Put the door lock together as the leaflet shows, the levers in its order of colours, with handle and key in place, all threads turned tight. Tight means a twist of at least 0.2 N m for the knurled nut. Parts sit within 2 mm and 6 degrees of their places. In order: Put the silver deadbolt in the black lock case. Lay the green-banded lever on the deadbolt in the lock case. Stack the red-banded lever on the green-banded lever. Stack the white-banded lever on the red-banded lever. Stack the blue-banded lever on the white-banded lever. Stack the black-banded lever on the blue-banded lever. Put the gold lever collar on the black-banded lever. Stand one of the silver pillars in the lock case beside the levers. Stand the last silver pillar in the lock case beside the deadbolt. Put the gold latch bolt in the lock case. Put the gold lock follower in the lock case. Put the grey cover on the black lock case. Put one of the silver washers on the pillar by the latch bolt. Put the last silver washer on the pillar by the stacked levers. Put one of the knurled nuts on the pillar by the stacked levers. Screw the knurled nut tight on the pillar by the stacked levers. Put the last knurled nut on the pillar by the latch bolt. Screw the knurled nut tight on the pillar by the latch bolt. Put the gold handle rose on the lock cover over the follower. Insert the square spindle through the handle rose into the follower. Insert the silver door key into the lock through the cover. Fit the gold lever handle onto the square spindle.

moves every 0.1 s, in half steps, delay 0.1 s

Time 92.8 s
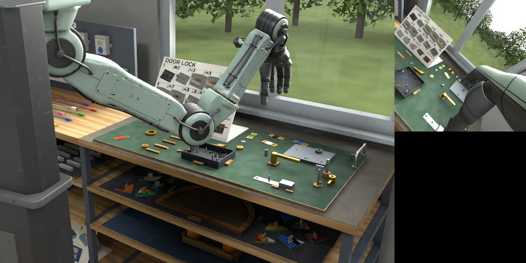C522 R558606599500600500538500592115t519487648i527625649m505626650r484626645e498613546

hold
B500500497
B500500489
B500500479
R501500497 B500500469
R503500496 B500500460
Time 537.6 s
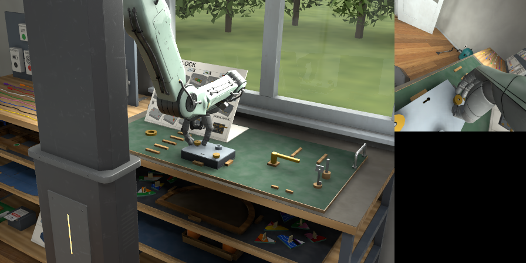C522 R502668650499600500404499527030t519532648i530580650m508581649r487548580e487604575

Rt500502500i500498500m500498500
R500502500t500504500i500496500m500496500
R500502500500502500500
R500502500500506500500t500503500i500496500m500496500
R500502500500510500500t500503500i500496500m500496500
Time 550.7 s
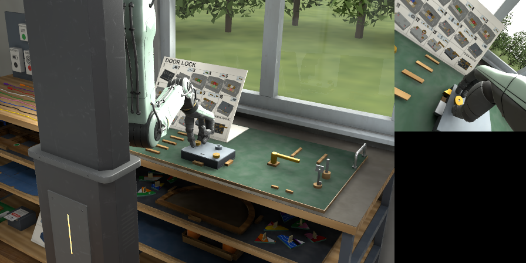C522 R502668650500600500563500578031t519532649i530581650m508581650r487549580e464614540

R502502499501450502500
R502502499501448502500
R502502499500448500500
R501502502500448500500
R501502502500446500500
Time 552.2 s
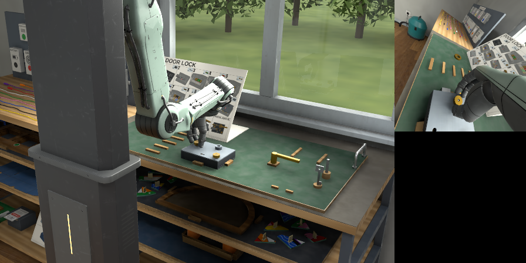C522 R502668650500600501453499588030t519532649i531580649m508581650r487549580e474612554

R500500500m500495500
Rt500505500i500496500m500494500
R500500500500502500500t500499500i500494500m500494500
R502500499500514500500t500499500i500493500m500494500
R504500498500528500500m500494500
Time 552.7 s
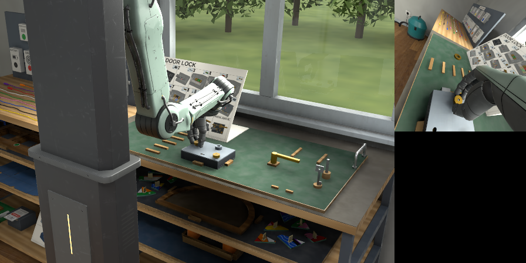C522 R502668650500600500453500588021t519535649i531576650m508574650r487549580e474612554

R503500496500534500500i499499500m500494500
R503500496500536500500t501510498i498494498m499496498r500500499
R503502496500538500500t502520495i498489496m499492495r500500496
R501502497499538498500t503528490i498484494m499487492
R501500497501536497500t503525491r500500496
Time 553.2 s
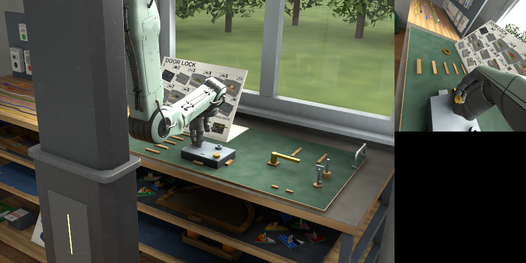C522 R503668649499600500479500598017t519536649i531573651m508570651r487549579e469614547

R499500498502536499500t502524492i497485495m499488495r500500497
R499498498500536500500t502518495i497488496m499490496r500500497
R499498498500536500500r500500497
R499500498499536498500t503520494i497487496m500489495r500501497
R499500498499536498500t503523492i496486495m500488494r500501497
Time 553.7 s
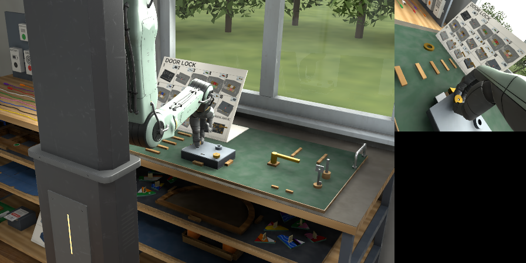C522 R503668649499600501517500598014t519537648i532572650m507570650r487549573e464614541

R497500499500536500500t503526491i496484494m500487494r500501497
R497500499500534500500m499487494r500501497
R497500499500522500500
Rr500502498
hold
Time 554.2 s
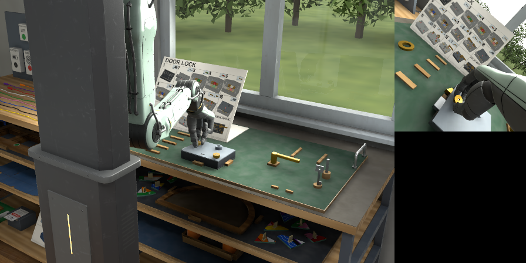C522 R503668649500600501546499589014t519538648i531572650m508570650r487551568e463614539

hold
R497500499500516500500
R497500499500532500500
R496500500500536500500
R497500499498536501500
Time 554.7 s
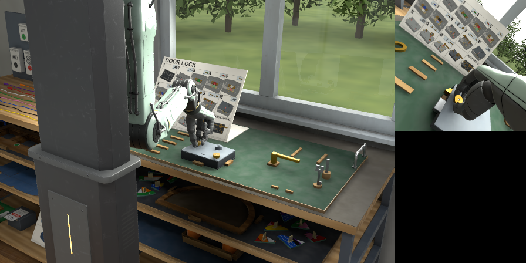C522 R503668649500600501557499582014t519538648i531572650m508570650r487552567e463614539

R497500499498536501500
R497498499499536498500
R496498500499536498500
R496500500500534500500
R496498500500522500500
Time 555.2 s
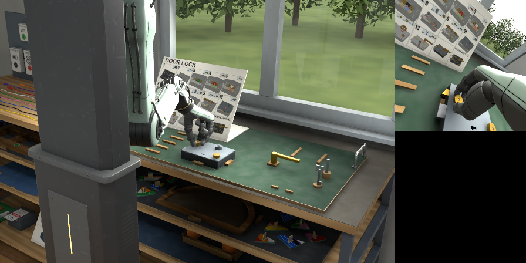C522 R502668649501600501579499561014t518538648i531572650m507570650r487552567e464614543

hold
R498500501498500501500
hold
hold
R496498500500514500500
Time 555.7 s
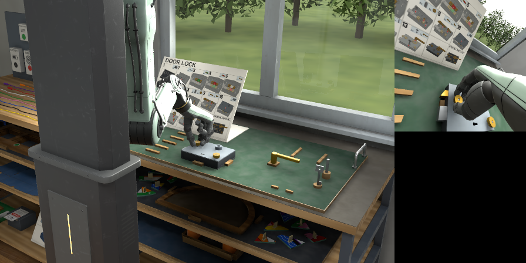C522 R502668649501600501587499550014t518538648i531572650m507570650r487552567e464614545

R496498500500530500500
R496500502498536501500
R496500502498536501500
R495498503498536501500
R495498503498536501500
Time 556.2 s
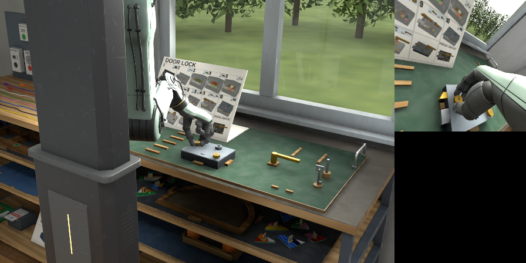C522 R502668649501600501595499530014t518538648i531572650m507570650r487552567e464613551

R495500503501536502500
R495498503500534500500
R495498503498522501500t505525491i496483494m500487494
hold
hold
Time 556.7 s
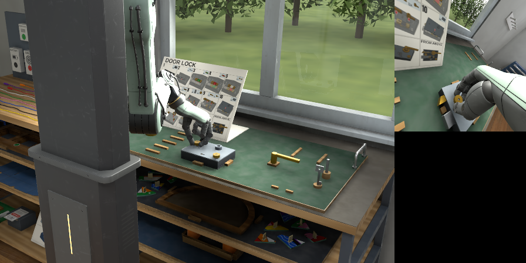C522 R502668649501600500600499498014t518538648i531572650m507570650r487552567e464612559

R495498503501514502500
R496500505501530502500
R496500505498536501500
R496498505498534501500
R496498505499522503500
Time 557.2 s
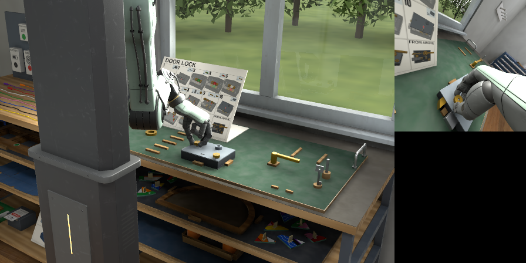C522 R502668649501600500598499479014t519538648i531573651m508570650r487552567e465610565

hold
hold
R498500505t504519494i498486495m499490496
R501500506500498500500t501506499i499495499m500496499
R503500505500496500500t500499500i500501500m500501500
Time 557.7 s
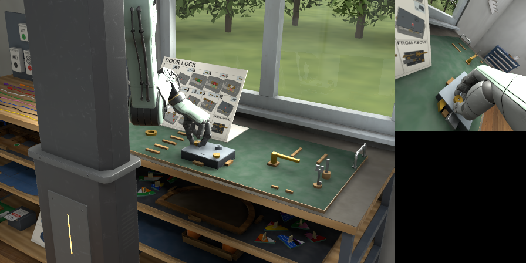C522 R502668649501600500595499469014t519538648i531572651m508570650r487552567e465609569

R501500506501494502500
R501500506501490502500i500501500m500501500
R500500504501480502500t501500500i500501500m500501500
R500500504500454500500t501498500i500503500m500503500
R500500504500428500500t501494499i499509499m501509499r500498504
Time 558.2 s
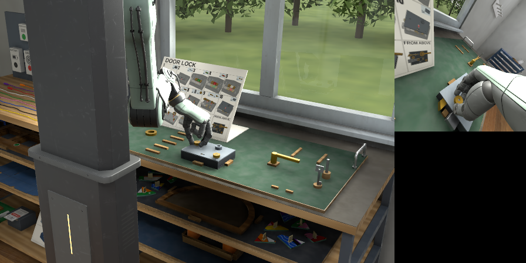C522 R502668649501600500597499475019t518536648i531574651m508572651r487552567e465610566

R499500503501420502500t501492500m501511499r500497507
R501500497500424500500t501495500i500504499m501507498r500497509
R501500497500428500500t500500501m500501500r500498508
R500500500501434502500t500503500
R500500500503440501500i500499500r500500503
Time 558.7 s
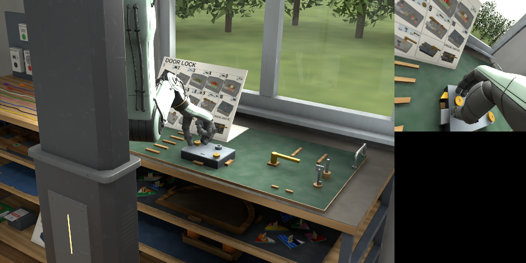C522 R502668650500600500589500545034t519529648i531582650m509583649r487548576e464614547

R500500500502442499500
R499500498500444500500r500500501
R502500499500448500500r500500501
R502500499501450502500
R500500500501450502500
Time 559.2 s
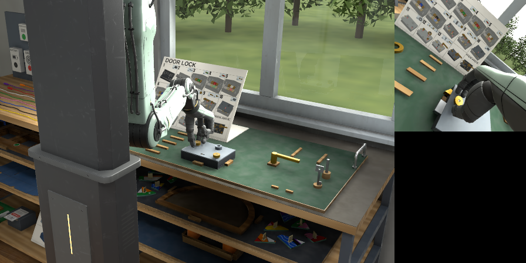C522 R502668650501600500553500585030t520532648i531581650m508581650r487548579e464614540

R500500500502448499500
R500500500500448500500
R500500500500448500500
R500502500500448500500
R502500499498442501500
